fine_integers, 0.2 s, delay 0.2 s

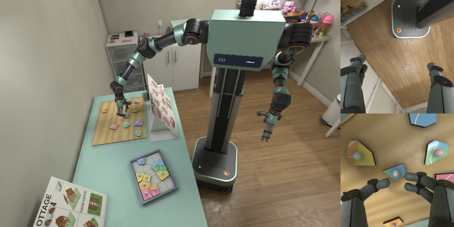R 204 -707 38, 1 0 -100, 100 0 1, 26, tips 0 -23 130, 12 21 131, -12 21 131. L 172 242 85, 0 -3 -100, -100 7 0, 126, tips 0 75 145, 12 -74 147, -12 -74 147. Base. Camera 1005 -65 930, -68 -24 -69, -29 96 -5
20354,-70691,3841,22172,22232,109,2649,0,-2266,12986,1151,2085,13090,-1152,2102,13055,17213,24213,8513,21284,-22769,320,12610,0,7514,14544,1151,-7407,14654,-1152,-7407,14654,0,0,0

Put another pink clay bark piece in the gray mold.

20359,-70633,3170,22129,22292,6,1662,0,-1666,12986,1152,1585,13090,-1152,1602,13055,17220,24208,8515,21287,-22771,319,12610,0,7516,14543,1151,-7410,14652,-1152,-7410,14652,-5,-2,2
